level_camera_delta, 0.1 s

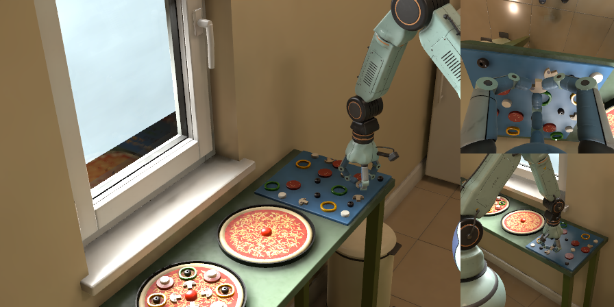R 323 1053 1619, 0 100 0, -86 0 -52, 19, tips 0 -19 132, 15 8 132, -15 8 132. Base. Camera 1097, -3 50 87, 100 5 0

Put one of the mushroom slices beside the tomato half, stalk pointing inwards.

R446491475500519500486t500501499i495499497m505498497 B500500500
